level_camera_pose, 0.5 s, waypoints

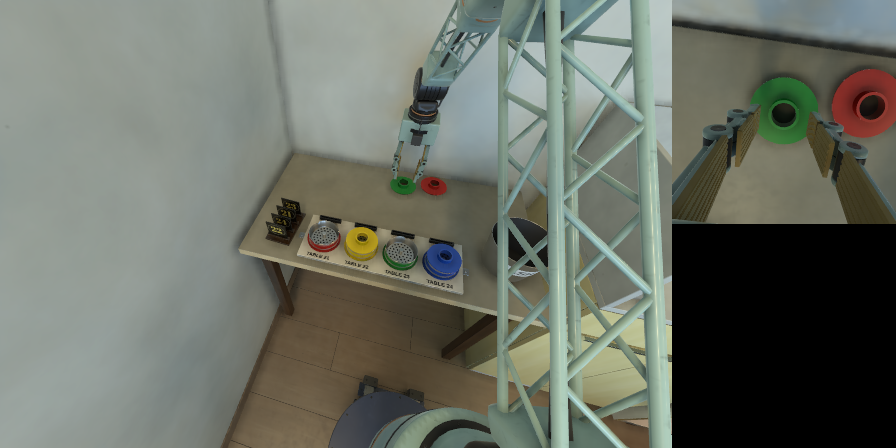R 275 687 792, 0 100 0, 97 0 -26, 62. Base. Camera 758, 0 79 62, 100 0 0
R569672448500600500597500474062 B500500500

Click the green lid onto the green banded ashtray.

R568681448500600500597500474062
